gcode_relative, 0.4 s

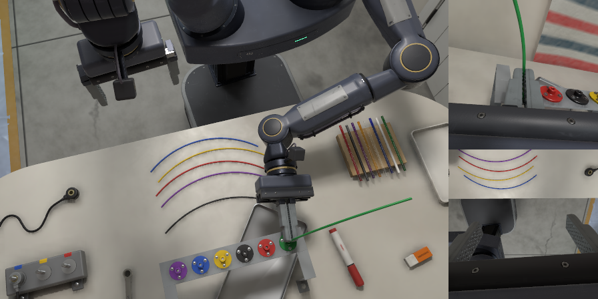R 350 -352 371, 0 0 -100, 0 -100 0, 110. L 631 -162 132, 97 -24 0, -24 -96 16, 3. Camera 698 -320 941, -33 11 -94, 32 95 -1

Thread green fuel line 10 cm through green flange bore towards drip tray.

T2 G91 G1 X0.0 Y0.0 Z0.0 A0.0 B0.0 C0.0 S16.7
